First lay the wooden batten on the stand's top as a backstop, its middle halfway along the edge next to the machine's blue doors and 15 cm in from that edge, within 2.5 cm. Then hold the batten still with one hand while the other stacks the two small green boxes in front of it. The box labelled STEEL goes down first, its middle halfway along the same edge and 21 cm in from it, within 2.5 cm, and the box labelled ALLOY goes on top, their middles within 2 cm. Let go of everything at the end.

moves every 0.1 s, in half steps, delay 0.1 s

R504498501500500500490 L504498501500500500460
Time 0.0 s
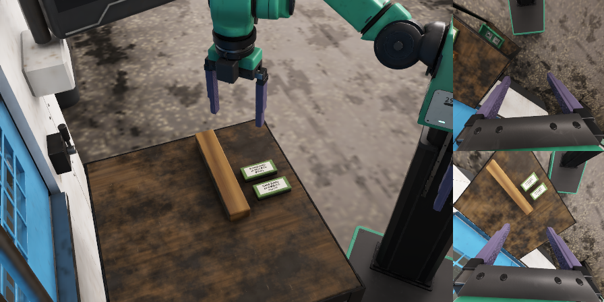C546 R501642409500600500589500455080e538595473 L586643351500600500589500455080e656600343

R501498508502494501500 L491498505501492506460
R496496522504484501500 L469498511502478517460
R488496534509476502500 L449496516506464525460
R485496544510468503500 L436496521509452530463
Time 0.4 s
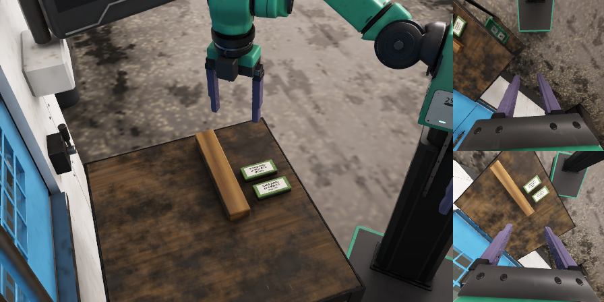C546 R500642412500600502593501462070e538595474 L581643352492600501594508465022e656600343

R483496550513462503500e511494509 L427494522513448535500
R482494555514458501500e518482506 L426492523516448538500
R482492555514458501500e516484505 L426492523522450537500
R485492552514462501500e518482504 L426492523524450537500
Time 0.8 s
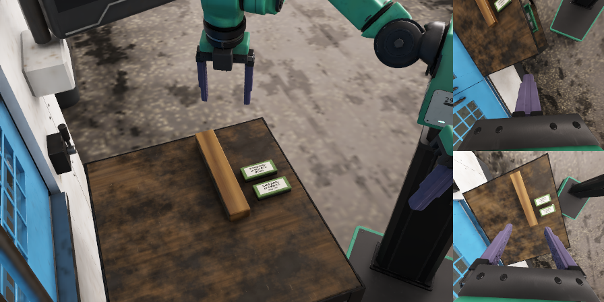C546 R495641423497599511599504491070e540594476 L565642357467594503594533504000e654601342

R486494547516466500500e516482502 L426490523527452537500
R487496543514468498500e509492502 L426490523533454536500
R489496537511472499500 L426490523536456536500
R490496533510476500500 L427490522536456536500
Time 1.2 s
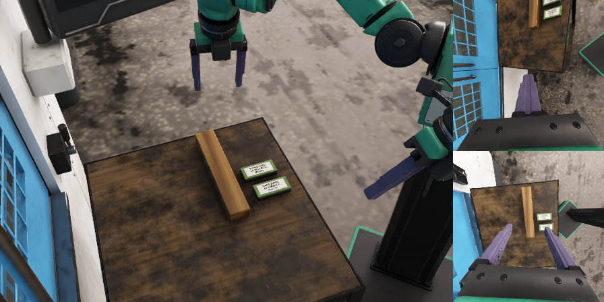C546 R492640433494598520599503517070e543591477 L548641361443582506575549544000e652604342

R492496529508480499500 L429488523538460535500
R494496523507484498500 L430488524543462536500
R499496514506490499500 L429488523547466534500
L429486523547468534500
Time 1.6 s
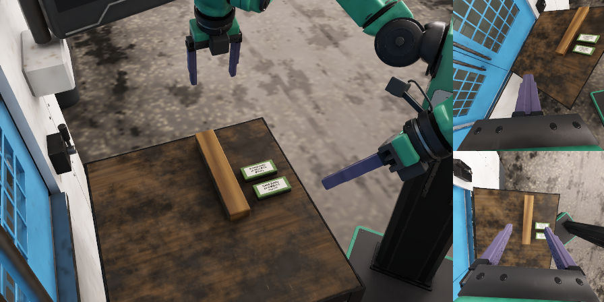C546 R489640438492597524595500531070e544592479 L532639366423563508545545577000e649608342

R502498501 L431486520548472533500e469512511
L438488520547476531500e467514513
R503498502 L445488518542480528500e469514514
L454490517537486524500e470512515
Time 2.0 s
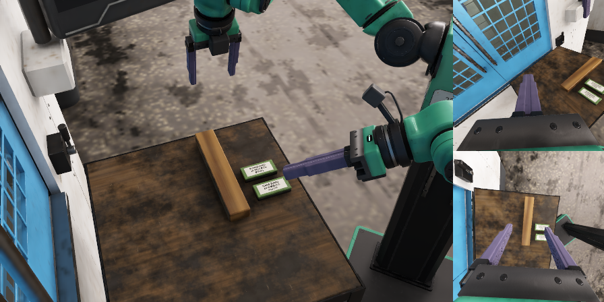C546 R489640438492596525595500531070e544592479 L517636370409541510520522596000e642611344

L463490514532490520500e475512513
L469492511526492518500
L479494507519494512500
hold
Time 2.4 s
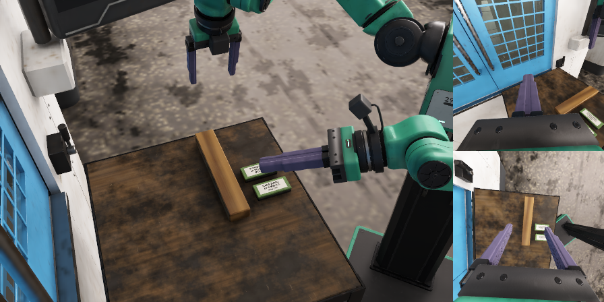C546 R489640439492596525595500531070e544592479 L508635373404526510511502599000e636614347

hold
hold
L503498502
L503498502
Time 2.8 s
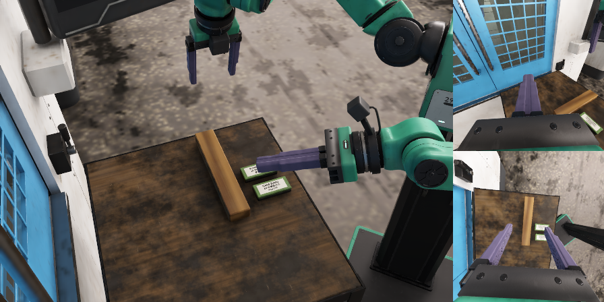C546 R489640438492597525595500531070e544592479 L508635373404525510510500599000e635614347

R504498501
R506496502
hold
hold
hold
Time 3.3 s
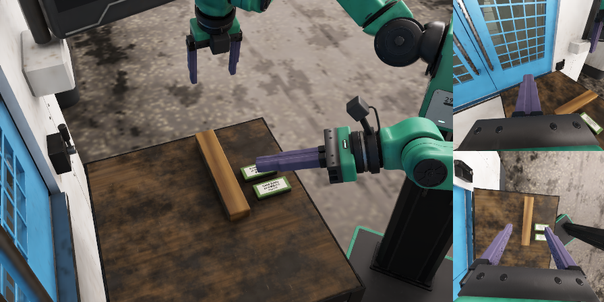C546 R490639439492597525595500531070e545592479 L508635373404525510510500599000e635614348

hold
R502502501 L503500502
R503508502e498510499 L503508502e499512502
R504518501e498522499 L504518501e499522502
R504526501e498532499 L504528501e499532502
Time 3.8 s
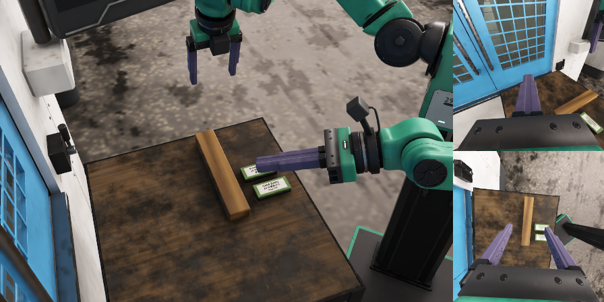C546 R489640439492597525595500531070e545592479 L508636373404525510510500599000e635615348

R503536500e498538499 L504536501e499540502
R503544500e498542499 L503544502e497546500
R503552502e499544502 L503552502e497546500
R503546502e499544502 L503546502e497544500
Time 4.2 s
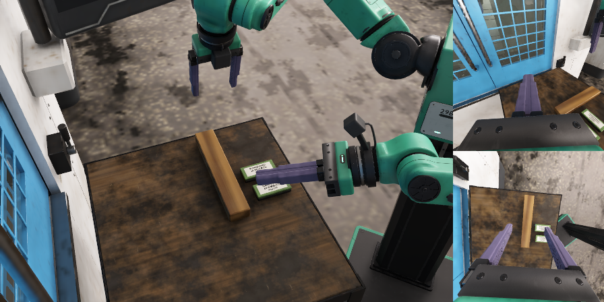C546 R490649439492596525595500531070e545600479 L508644373404525510510500599000e635623347

R504538501e498542499 L505540504e499542502
R504536501e497542498 L506538502e500542500
R504540501e498542499 L504540501e500542500
R503538500e498542499 L504536501e499542502
